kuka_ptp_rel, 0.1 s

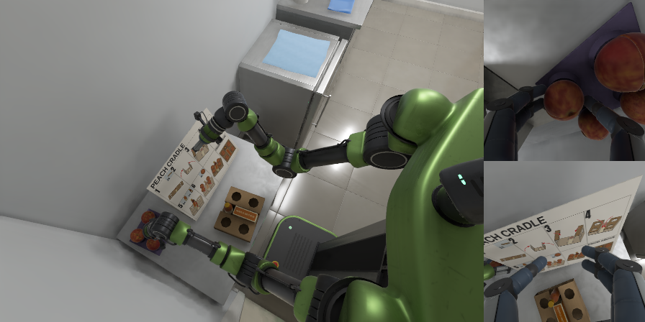R joints -8 34 117 36 -105 127, 633 -82 298, 43 2 -90, -21 -97 -12, 51, tips 0 -35 145, 12 34 146, -12 33 146. L joints 2 24 86 -18 -70 -128, 702 248 39, 23 -21 -95, 67 74 0, 54, tips 0 36 146, 12 -35 147, -12 -35 147. Torso joints 621. Base. Camera 275 226 1036, 23 -37 -90, -89 -46 -4

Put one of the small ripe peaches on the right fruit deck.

R: GRIP(51.6)
L: PTP_REL {A1 0.02, A2 0.06, A3 0.19, A4 0.04, A5 -0.22, A6 -0.10}
L: GRIP(36.4)
L: SET_thumb({thumb_x 0.0, thumb_y -1.6, thumb_z -0.4})
L: SET_index({index_x 0.0, index_y 1.2, index_z 0.0})
L: SET_middle({middle_x 0.0, middle_y 1.4, middle_z -0.1})
